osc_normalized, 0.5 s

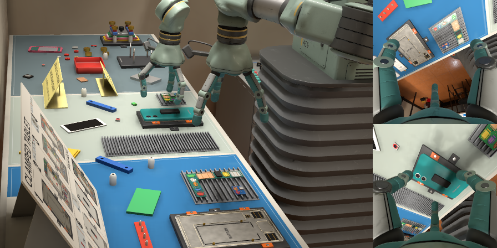R 442 -211 84, 6 0 -100, -100 -2 -6, 96, tips 0 -56 146, 48 28 147, -48 28 147. L 409 262 221, 0 0 -100, 0 -100 0, 142, tips 0 82 147, 71 -41 147, -71 -41 147. Base. Camera 786 1410 696, -23 -89 -39, -97 22 6

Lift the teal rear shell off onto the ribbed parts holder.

[0.001, 0.004, -0.070, 0.000, 0.000, 0.000, -0.35, 0.000, 0.000, 0.000, 0.000, 0.000, 0.000, 0.000, 0.000, 0.000, 0.000, 0.000, 0.000, 0.000, 0.000, 0.000, -1.00, 0.000, 0.000, 0.000, 0.000, 0.000, 0.000, 0.000, 0.000, 0.000, 0.000, 0.000, 0.000]
